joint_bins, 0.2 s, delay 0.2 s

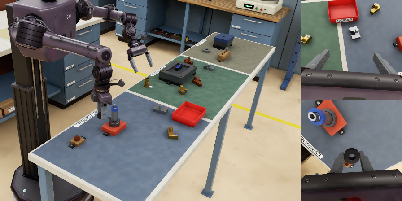R joints 116 45 -128 108 -67 12 -79, 463 -229 151, 0 0 -100, 75 -66 0, 37. L joints 22 74 -22 130 -63 -23 -78, 478 234 200, 57 -24 -79, -40 -92 0, 110. Torso joints 802. Base. Camera 1049 -1357 964, -27 83 -50, 93 35 8

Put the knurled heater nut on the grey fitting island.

106 127 125 117 144 115 134 64 128 128 128 128 128 128 128 255 128 128 128 128
